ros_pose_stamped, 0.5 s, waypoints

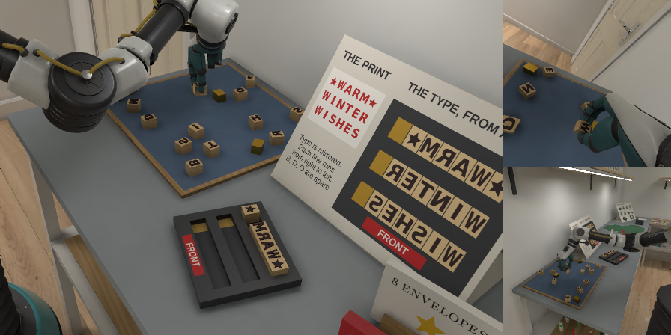R 481 -488 78, 0 -1 -100, 82 57 -1, 17, tips 15 31 125, 24 62 125, 7 63 125, -10 43 56, -22 42 51. Base. Camera -462 -930 635, 76 25 -60, 35 -93 6
pose: {position: {x: 0.4810, y: -0.4881, z: 0.0781}, orientation: {x: 0.464, y: 0.886, z: -0.007, w: 0.001}}
gripper: {position: 0.0167}
thumb: {thumb_x: 0.0151, thumb_y: 0.0309, thumb_z: 0.1248}
index: {index_x: 0.0244, index_y: 0.0622, index_z: 0.1253}
middle: {middle_x: 0.0068, middle_y: 0.0630, middle_z: 0.1254}
ring: {ring_x: -0.0101, ring_y: 0.0434, ring_z: 0.0556}
little: {little_x: -0.0220, little_y: 0.0416, little_z: 0.0510}
base: {forward: 0.0000, left: 0.0000, turn_left: 0.000}

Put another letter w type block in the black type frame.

pose: {position: {x: 0.4443, y: -0.4874, z: 0.0787}, orientation: {x: 0.186, y: 0.983, z: 0.001, w: -0.001}}
gripper: {position: 0.0026}
thumb: {thumb_x: 0.0162, thumb_y: 0.0468, thumb_z: 0.1197}
index: {index_x: 0.0229, index_y: 0.0538, index_z: 0.1226}
middle: {middle_x: 0.0062, middle_y: 0.0552, middle_z: 0.1225}
ring: {ring_x: -0.0104, ring_y: 0.0428, ring_z: 0.0556}
little: {little_x: -0.0216, little_y: 0.0416, little_z: 0.0510}
base: {forward: 0.0001, left: 0.0000, turn_left: 0.000}
